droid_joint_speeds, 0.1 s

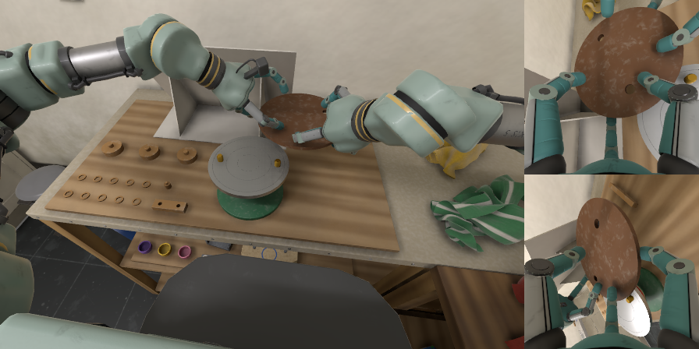R joints 90 36 -78 135 -160 103 65, 501 -58 1047, 68 31 -66, -71 10 -69, 84, tips 0 -50 146, 43 24 146, -43 26 146. L joints 96 44 -88 108 -98 52 -111, 553 51 1047, 33 -68 -65, -93 -35 -10, 84, tips 0 51 147, 43 -25 147, -43 -25 147. Torso joints 327. Base. Head 8 50. Camera 103 11 1357, 63 9 -77, 14 -99 0

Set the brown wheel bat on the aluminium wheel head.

[0.86, -0.91, -0.84, 0.12, -0.07, 0.52, 1.37, 0.42, 0.000, 0.000, 0.000, 0.000, 0.000, 0.000, 0.000, 0.000, 0.000, -0.09, 0.35, 0.13, 0.02, 0.54, 0.30, -1.02, 0.41, 0.000, 0.000, 0.000, 0.000, 0.000, 0.000, 0.000, 0.000, 0.000, 0.002, 0.000, 0.000, 0.00, 0.00, 0.00]
